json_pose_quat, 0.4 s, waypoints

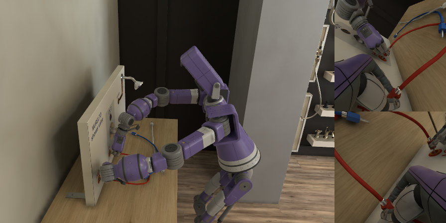R 611 74 954, 40 -39 -83, 0 91 -42, 5, tips 16 33 125, 16 62 125, 7 45 62, -10 43 55. L 609 317 957, 36 -26 -90, 4 96 -26, 6, tips 17 -32 124, 16 -61 125, 7 -45 62, -11 -43 56. Base. Camera 284 1478 1875, 2 -91 -42, -100 -4 3
{"right": {"position": [0.611, 0.074, 0.954], "rotation": [0.198, -0.042, 0.956, -0.211], "gripper": 0.005, "thumb": [0.016, 0.033, 0.125], "index": [0.016, 0.062, 0.125], "middle": [0.007, 0.045, 0.062], "ring": [-0.010, 0.043, 0.055]}, "left": {"position": [0.609, 0.317, 0.957], "rotation": [0.184, -0.005, 0.974, -0.132], "gripper": 0.006, "thumb": [0.017, -0.032, 0.124], "index": [0.016, -0.061, 0.125], "middle": [0.007, -0.045, 0.062], "ring": [-0.011, -0.043, 0.056]}, "base": [0.000, 0.000, 0.000]}

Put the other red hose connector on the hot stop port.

{"right": {"position": [0.623, 0.073, 0.954], "rotation": [0.201, -0.039, 0.955, -0.213], "gripper": 0.000, "thumb": [0.018, 0.067, 0.109], "index": [0.021, 0.030, 0.110]}, "left": {"position": [0.621, 0.318, 0.957], "rotation": [0.185, -0.007, 0.974, -0.131], "gripper": 0.000, "thumb": [0.017, -0.065, 0.109], "index": [0.021, -0.030, 0.110], "middle": [0.007, -0.046, 0.063], "ring": [-0.011, -0.043, 0.055]}}
